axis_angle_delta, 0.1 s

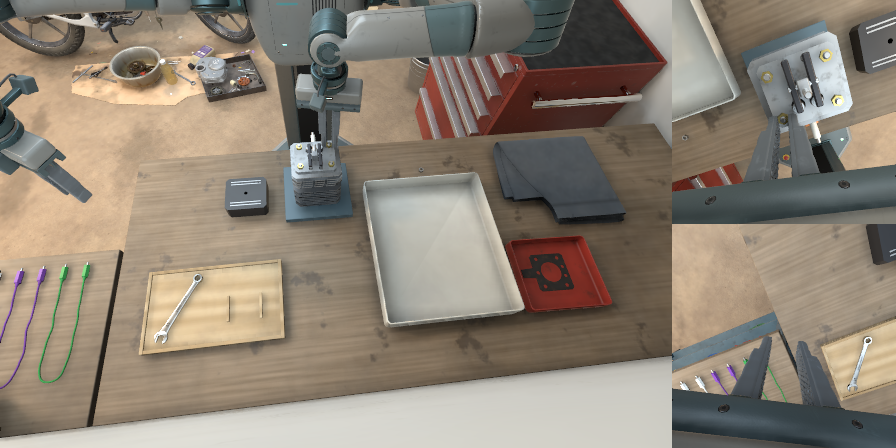R 559 -510 226, 0 0 -100, 52 85 0, 33. L 445 18 182, 0 0 -100, -21 -98 0, 12. Base. Camera 973 -44 813, -43 7 -90, 12 99 2

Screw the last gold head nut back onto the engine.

right position: 0.0 0.0 0.0
left position: 0.1 0.3 0.0; rotation: 0.00 0.00 -1.00 23.3; gripper: 0.0
base: 0.0 0.0 0.0
